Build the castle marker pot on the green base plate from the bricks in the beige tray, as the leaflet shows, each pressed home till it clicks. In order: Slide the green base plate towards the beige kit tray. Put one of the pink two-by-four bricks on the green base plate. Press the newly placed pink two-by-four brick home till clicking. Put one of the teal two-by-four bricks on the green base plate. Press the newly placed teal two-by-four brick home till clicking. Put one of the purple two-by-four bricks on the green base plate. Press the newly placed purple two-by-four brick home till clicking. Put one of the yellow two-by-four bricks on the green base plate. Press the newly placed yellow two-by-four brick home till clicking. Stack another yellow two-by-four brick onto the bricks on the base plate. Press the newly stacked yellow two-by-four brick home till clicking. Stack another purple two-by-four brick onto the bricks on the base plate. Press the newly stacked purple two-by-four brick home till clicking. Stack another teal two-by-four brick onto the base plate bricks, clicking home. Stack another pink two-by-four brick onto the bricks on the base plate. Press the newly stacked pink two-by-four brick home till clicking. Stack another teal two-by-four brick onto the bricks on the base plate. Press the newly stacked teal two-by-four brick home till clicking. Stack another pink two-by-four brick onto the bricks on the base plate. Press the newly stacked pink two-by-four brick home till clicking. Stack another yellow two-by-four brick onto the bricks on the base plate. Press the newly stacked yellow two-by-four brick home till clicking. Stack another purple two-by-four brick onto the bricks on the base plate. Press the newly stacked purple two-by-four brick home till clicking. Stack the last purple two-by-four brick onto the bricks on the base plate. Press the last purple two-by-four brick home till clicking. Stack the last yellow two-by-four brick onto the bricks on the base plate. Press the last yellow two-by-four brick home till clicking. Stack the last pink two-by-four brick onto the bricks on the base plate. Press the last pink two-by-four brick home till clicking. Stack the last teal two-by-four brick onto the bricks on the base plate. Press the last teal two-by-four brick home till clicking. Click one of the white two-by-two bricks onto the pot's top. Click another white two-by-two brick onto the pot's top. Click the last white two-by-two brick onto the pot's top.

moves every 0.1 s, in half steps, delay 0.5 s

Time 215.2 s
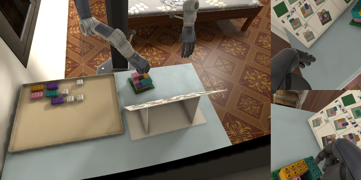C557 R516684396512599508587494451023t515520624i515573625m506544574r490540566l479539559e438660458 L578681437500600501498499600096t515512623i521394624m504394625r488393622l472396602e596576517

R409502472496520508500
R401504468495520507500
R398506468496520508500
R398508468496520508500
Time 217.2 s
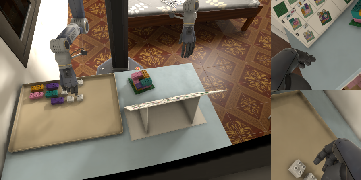C557 R423693366487599497536502407023t515520624i515573625m506544574r490540566l479539559e422665465 L578681437500600500498500600096t515512623i521394624m504394625r488393622l472396602e596576517

R485516497498506504500
R496510501
R500508503
R500504503
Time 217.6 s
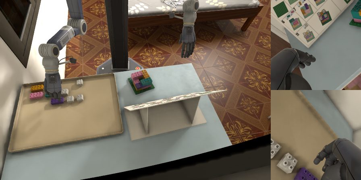C557 R404697360482598497521501402023t515520624i515573625m506544574r490540566l479539559e419663461 L578681437500600500498500600096t515512623i521394624m504394625r488393622l472396602e596576517

hold
R498500501
R498500501
hold
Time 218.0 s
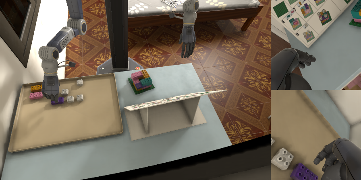C557 R402700359479598496518500402023t515520624i515573625m506544574r490540566l479539559e419663461 L578681437500600500498500600096t515512623i521394624m504394625r488393622l472396602e596576517

hold
R500512503
R498522504
R498524501
R498522501
R498516501
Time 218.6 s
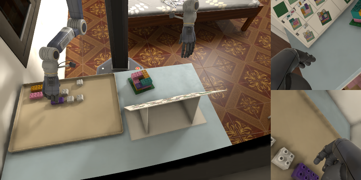C557 R402700359479598496518500402023t515520624i515573625m506544574r490540566l479539559e419663461 L578681437500600500498500600096t515512623i521394624m504394625r488393622l472396602e596576517

R500510503
R498506501
R498502501
hold
